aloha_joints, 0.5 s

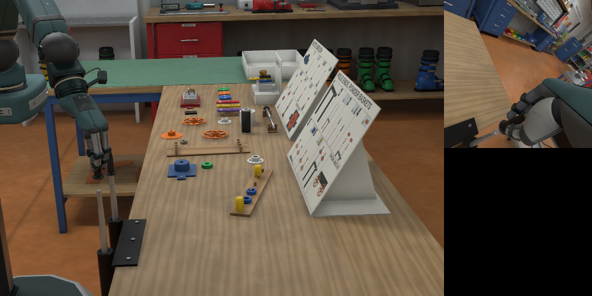R joints 59 38 86 19 0, 420 -562 220, 0 0 -100, 52 -85 0, 6, tips 14 34 124, 24 55 126, 6 55 125. Torso joints 618. Base. Camera 644 -1673 631, 2 94 -33, 100 -3 -2
[1.024, 0.665, 1.499, 0.330, -0.001, 0.06, 0.014, 0.034, 0.124, 0.024, 0.055, 0.126, 0.006, 0.055, 0.125, 0.618, 0.000, 0.000, 0.000]

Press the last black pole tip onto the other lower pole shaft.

[1.025, 0.677, 1.514, 0.295, -0.001, 0.00, 0.016, 0.046, 0.121, 0.022, 0.048, 0.123, 0.006, 0.051, 0.123, 0.618, 0.000, 0.000, 0.000]
